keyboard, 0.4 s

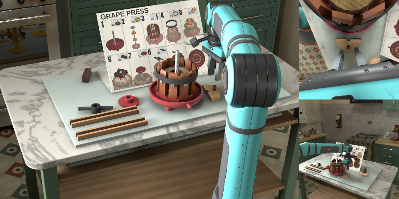R 232 822 1531, -1 100 0, -49 0 87, 33. Camera 914, 0 52 86, 100 -1 0

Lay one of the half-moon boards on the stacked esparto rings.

> d2 f6 s1
